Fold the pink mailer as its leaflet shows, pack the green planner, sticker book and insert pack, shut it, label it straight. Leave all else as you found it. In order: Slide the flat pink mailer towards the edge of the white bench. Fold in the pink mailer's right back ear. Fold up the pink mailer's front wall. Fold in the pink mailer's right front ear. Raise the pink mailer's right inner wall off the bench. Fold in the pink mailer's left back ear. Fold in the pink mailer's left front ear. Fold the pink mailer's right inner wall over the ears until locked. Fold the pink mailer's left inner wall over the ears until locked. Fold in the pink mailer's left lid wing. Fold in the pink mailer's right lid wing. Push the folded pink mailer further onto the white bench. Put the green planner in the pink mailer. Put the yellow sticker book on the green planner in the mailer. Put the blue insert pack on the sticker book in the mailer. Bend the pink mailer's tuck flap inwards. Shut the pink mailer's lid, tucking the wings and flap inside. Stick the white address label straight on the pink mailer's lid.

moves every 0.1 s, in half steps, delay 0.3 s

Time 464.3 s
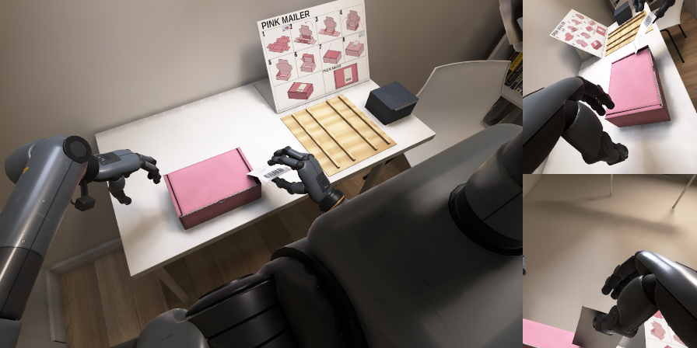C554 R507638355419532550491410543032t517514623i525560624m506564625r487540566e630634289 L428641343502600503439504421060t517492624i527415625m506415625r487460567e429588238

Ri499495500m500495500
Rm500495500
Rt500504501m500497500
Rt500509500i500498499m500499499r500500499
Rt500511499i500497498m500499498r500500497
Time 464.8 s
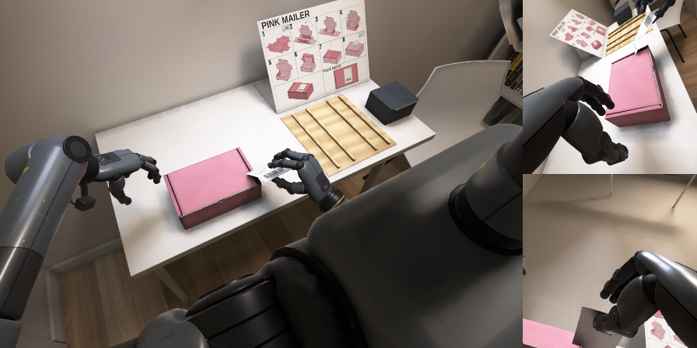C554 R507638355419532550491410543025t517514623i524553625m506556625r487540566e630634289 L428641343502600503439504421060t517492624i527415625m506415625r487460567e429588238

hold
Rt500507499i500496499m500496499r500500497
Rm500497500r500500497
Ri500497500m500497500r500500497
Rt500503500i500497500m500497500r500500497
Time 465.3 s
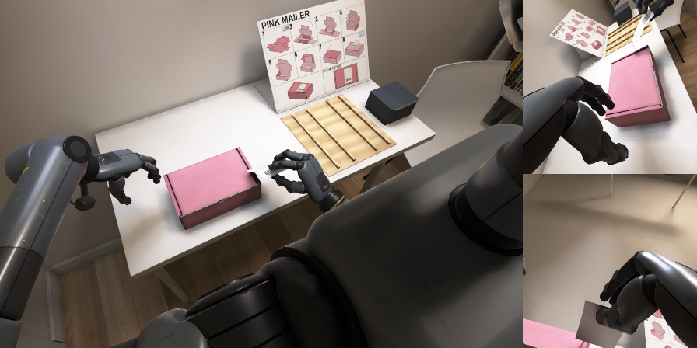C554 R507638355419532550491410543011t517524623i524549623m506553623r487540564e630634289 L428641343502600503439504421060t517492624i527415625m506415625r487460567e429588238

Rt500503500r500501498
Rt500503500m500498500r500501498
Rt500503500m500497500
Rt500503500r500501499
Rt500504499r500501499
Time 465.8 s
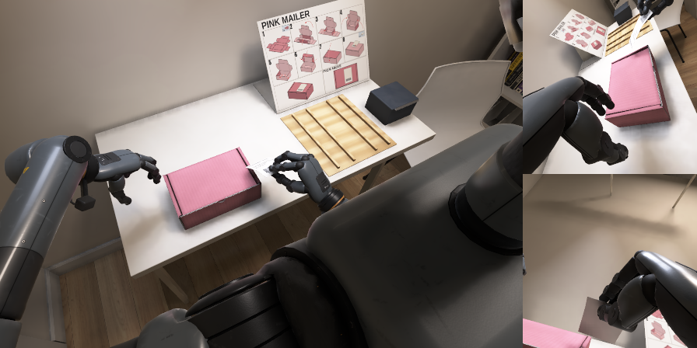C554 R507638355419532550491410543001t517529622i523545623m506548623r487540560e630634289 L428641343502600503439504421060t517492624i527415625m506415625r487460567e429588238

hold
Rm500498500
hold
R496500502 L502500504
R479498502 L511502515498502501500
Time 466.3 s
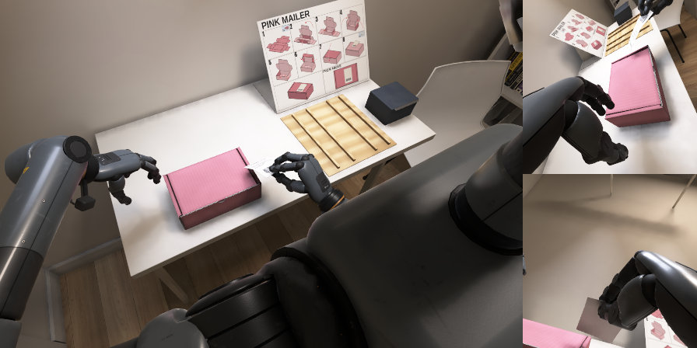C554 R507638355419532550491410543000t517530623i523544623m506546623r487542558e630634289 L428641343502600503439504421060t517492624i527415625m506415625r487460567e429588238

R455496502500502500500 L522506530499506503500
R427496503 L536508548497510503500
R408494505497502499500e403528483 L545510559497510503500
R406494504497502499500e400522487 L540508552497508503500
R412496503t501504500i500499500m500499499 L531506537498508501500
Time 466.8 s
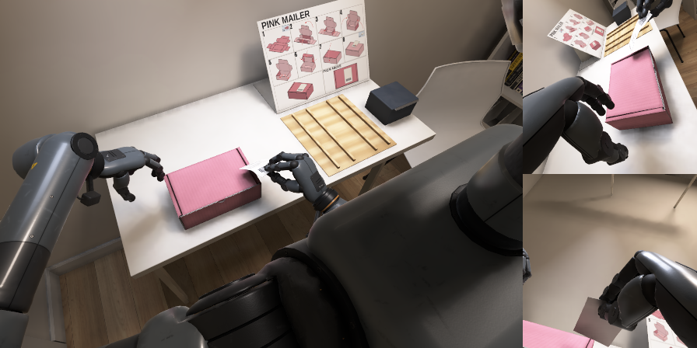C554 R502637355419531550491410542000t517530623i523544623m506545624r487542558e625636287 L431642346502600502438503422060t517492624i527415625m506415625r487460567e428590241

R426506500500500500500 L517502519500504500500
R440514498e452512525
R455522498e473512538
R469526498i500497499e484512538
R482530499e491508530
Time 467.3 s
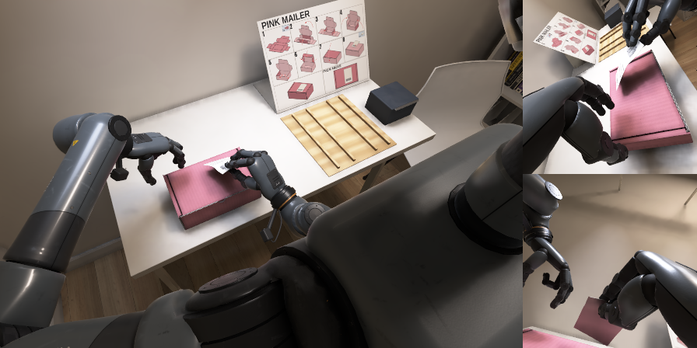C554 R478637356420532551492410543000t517531623i523545623m506545624r487542558e601642286 L440644357500600500432500427060t517492624i527415625m506415625r487460567e428596254

R493530499e500506524
R499530498
R503530497
R505526496
R504522494
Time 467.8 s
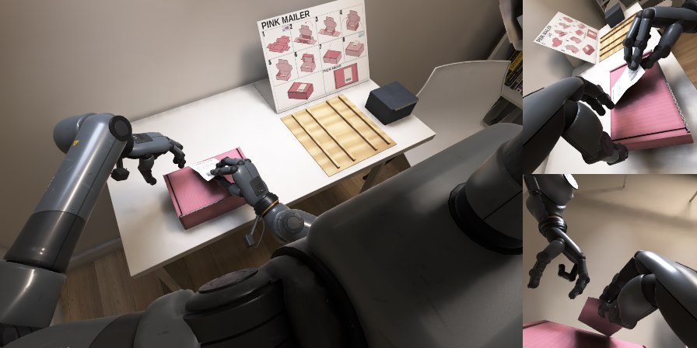C554 R471644356420532551492410543000t517531623i523545623m506545624r487542558e597645295 L440644357500600500432500426060t517492624i527415625m506415625r487460567e428596253

R502518495
R502514495
R501506497
R500502500
hold
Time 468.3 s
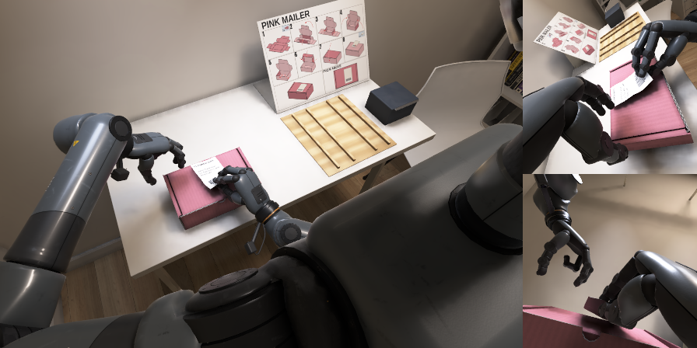C554 R471651355420532551491410543000t517531623i523545623m506545624r487542558e598645299 L440644357500600500432500426060t517492624i527415625m506415625r487460567e428596253

hold
R500494500500502500500
R500488500
R497490497504510494500
R494496496506518489500i500498499e480496478
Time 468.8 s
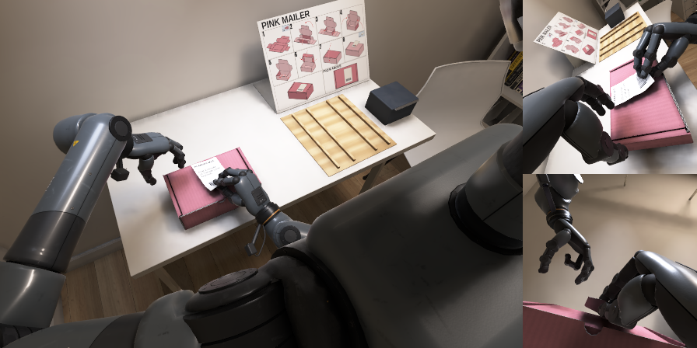C554 R471652355420532551491410543000t517531623i523545623m506545624r487542558e598645299 L440644357500600500432500426060t517492624i527415625m506415625r487460567e428596253

R491502495507520486500e480498494
R491508495508516488500t501504499e483502507
R495514498504510494500e491502515 L501500502
R498516501501504497500e497504519
R500512500i500501500e500502515
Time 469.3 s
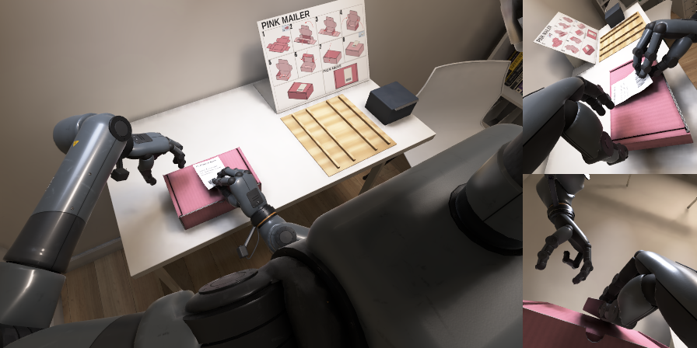C554 R471650354429535561490409540000t517531623i523544623m506545624r487542558e595645295 L440644357500600500432500426060t517492624i527415625m506415625r487460567e428596253

R499510498
hold
R500504500
hold
hold
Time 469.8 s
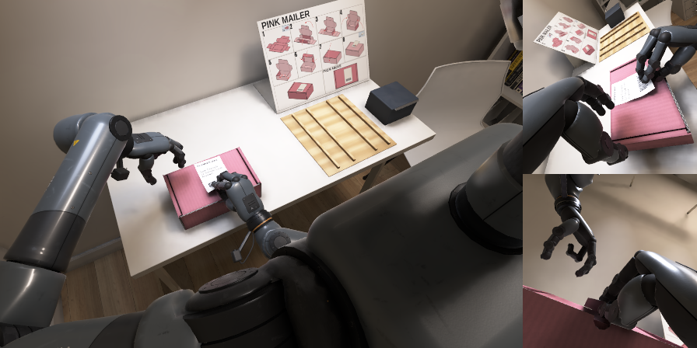C554 R470654354433536565489408539000t517531623i523544622m506545624r487542558e593645299 L440644357500600500432500426060t517492624i527415625m506415625r487460567e428595254

R500500500499500498500e502500499
R500494500496500495500e506500498
R502488499492500492500e506498489
R504484498492500491500e506496478
R506486498492500491500e504496479
R504490498492500492500e505498487
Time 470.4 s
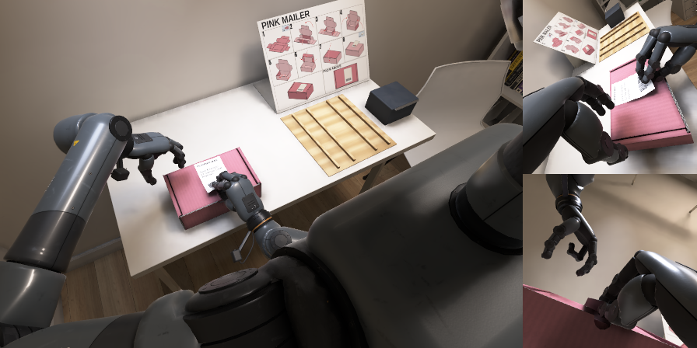C554 R470653354434538564487409540000t517531623i523544622m506545624r487542558e594645298 L440644357500600500432500426060t517492624i527415625m506415625r487460567e428596254

R502494499
hold
hold
hold
L521506508499500503500
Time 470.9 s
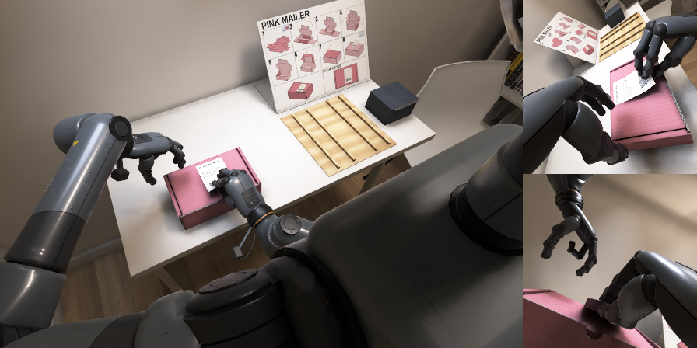C554 R471651353437547562481413546000t517531623i523544622m506545624r487542558e595645294 L440644357500600500432500426060t517492624i527415625m506415625r487460567e428596254

L546514519497500503500
L570520531495500504500
L584524538495500504500
L573532533495500504500
L554538524497500503500
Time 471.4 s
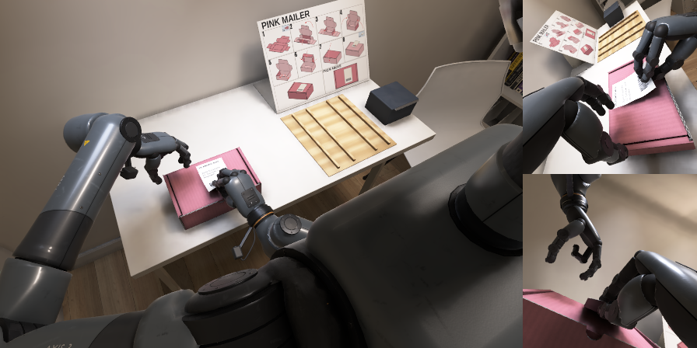C554 R471651353437547562481413546000t517531623i523544622m506545624r487542558e595645294 L444645359499600499432498426060t517492624i527415625m506415625r487460567e428597256

L527540512499500503500
L510538502
L502528499
L499518498
L497516497
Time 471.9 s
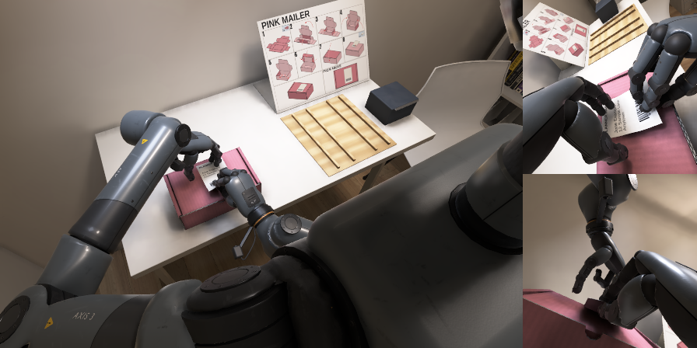C554 R471651354437547562481413546000t517531623i523544622m506545624r487542558e595645294 L460654367495600495432493427060t517492624i527415625m506415625r487460567e431604265

L497514497m500498501
hold
Lm500497501
hold
Lm500496501
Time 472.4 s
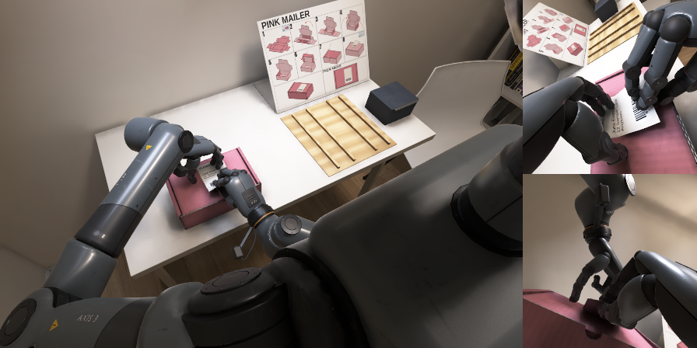C554 R471651353437547562481413546000t517531623i523544622m506545624r487542558e595645294 L461657367496600497432495427059t517492624i527416624m506417624r487460567e432605265

hold
Li500498501m500496502
hold
Lm500495502
Li500498500
hold
Rt502505499i500502501m500497499 Lm500495501
Li500498499m500494501
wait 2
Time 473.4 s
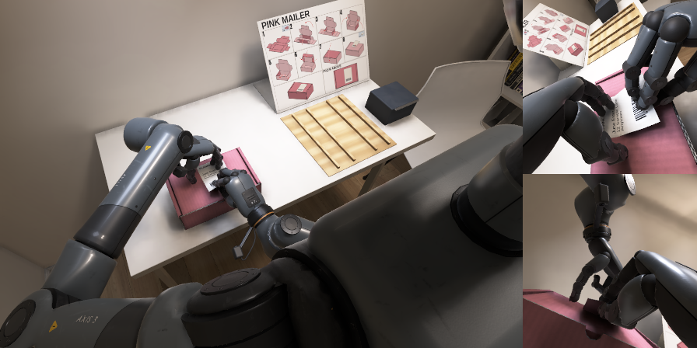C554 R471651353437547562481413546000t517531623i523544622m506545624r487542558e595645295 L461657367496600497432495427059t517492624i527416625m506416624r487460567e431605265

Rt501502500i500499500m500499499 Lm500494502
Rt500499500m500499500
Ri500501500m500501500 Lm500493502
Rt500498500i500502501m500502500
Rt500498500i500503501m500503500 Li500500501
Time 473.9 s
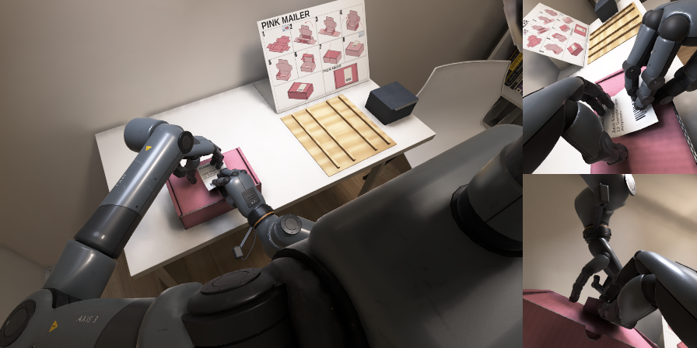C554 R471651353437547562481413546000t517531623i523546623m506546624r487542558e595645294 L461657367496600497432495427060t517492624i527414624m506416624r487460567e431605265

Rt500497500i500503501m500503500
Rt500491500i501511501m500513500r500499503
Rt501490499i501515501m500515500r500499505 Li500501500m500492502
Rt501491499i501514501m500514500r500499505
Rt501495500i501509500r500499505
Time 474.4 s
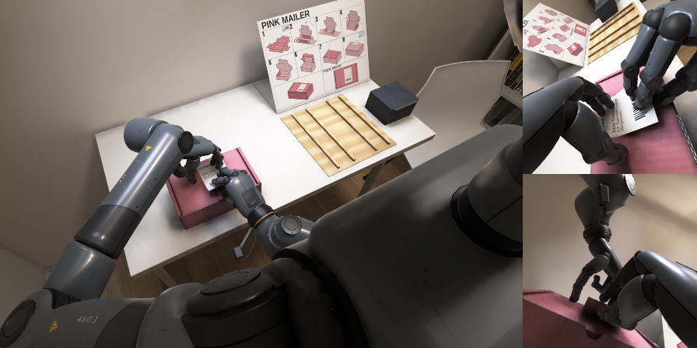C554 R471651353437547562481413546003t516528623i524548624m506548624r487542558e595645294 L461657367496600497432495427060t517492624i527414625m506416624r487460567e431605265

Rr500499504 Li500501500
hold
Rt501501500i500501500 Lm500491502
Rt501502500r500500501
Rt501502500 Li500502500
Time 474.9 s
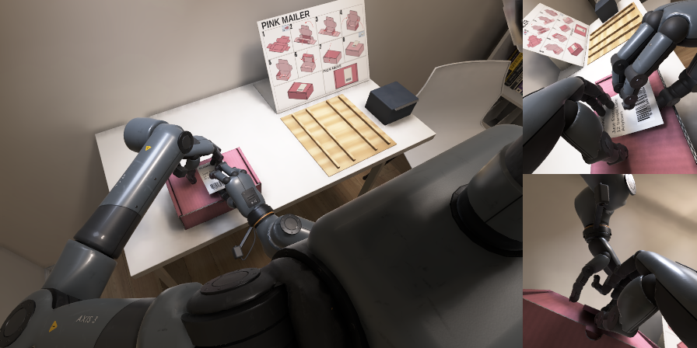C554 R471651353437547562481413546031t516517623i525564625m506565624r487540565e595645295 L461657367496600497432495427060t517492624i527414625m506416624r487460567e431605265

Rt501502500
Rt501502500 Lm500490502
Rt501502500
Rt501502500
R499502503
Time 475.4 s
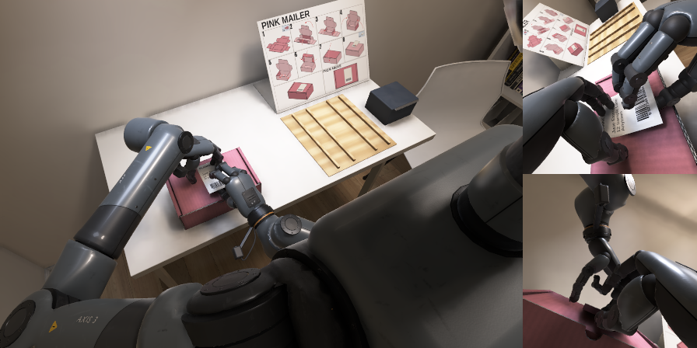C554 R471651353437547562481413546029t517519623i525565625m506565624r487540567e595645294 L461657367496600497432495427060t517492624i527415625m506416624r487460567e431605265

Lm500490502
Rt500501500
Rt499503500 Li500499500m500490502
Rt499504500
Rt499504500
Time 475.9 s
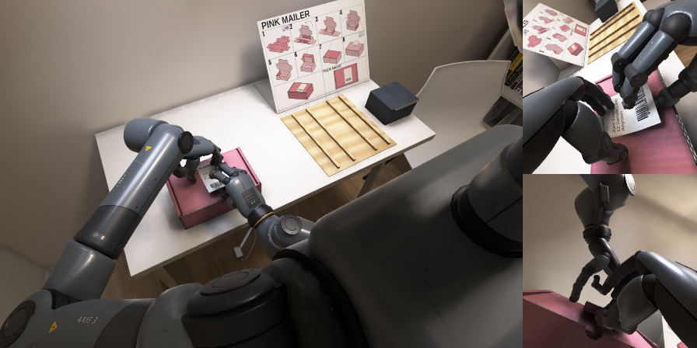C554 R471651353437547562481413546027t518521623i525565625m506565624r487540567e595645294 L461657366495600497432495427059t517492624i527416625m506415624r487460567e431605265

Rt500504500 Lm500489502
Rt500504500
hold
hold
hold
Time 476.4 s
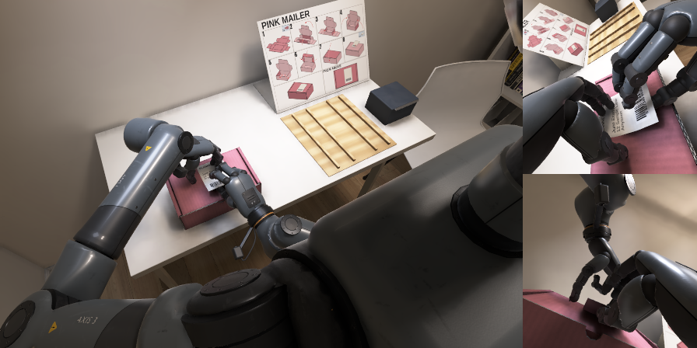C554 R471651353437547562481413546022t517526623i525565625m506565624r487540567e595645294 L461657366495600497432495427060t517492624i527415625m506415624r487460567e431605265

R500500500
R503498497
R504498494
R504498494
R504500494
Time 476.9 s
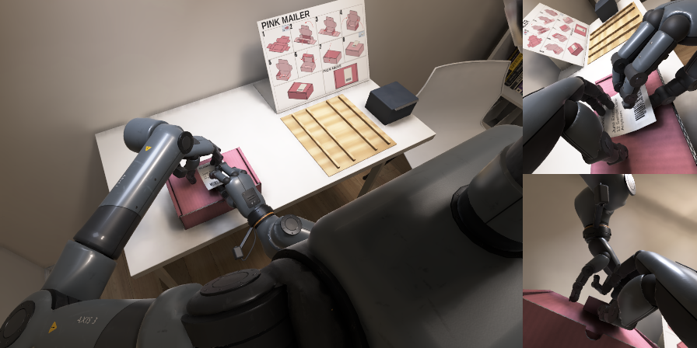C554 R471650353437547562481413546020t517529623i525565625m506565624r487540567e595645294 L460657366495600497432495426060t517492624i527415625m506415625r487460567e431605265

R504500494
R503500497 Lm500489502
hold
hold
R499502503
